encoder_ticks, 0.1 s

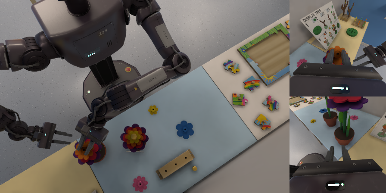R joints 20 119 -77 127 14 28 -119, 343 -330 121, 53 62 -57, 76 -65 0, 24. L joints 72 4 -70 100 -53 -34 -85, 447 -259 271, 38 -74 -56, -89 -45 0, 24. Torso joints 718. Base. Camera 594 -74 1127, -23 15 -96, 53 85 0
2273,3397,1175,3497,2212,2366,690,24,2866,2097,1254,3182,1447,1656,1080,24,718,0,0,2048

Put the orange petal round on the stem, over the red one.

2273,3397,1175,3497,2212,2366,690,24,2847,2108,1230,3182,1486,1652,1052,0,718,0,0,2048
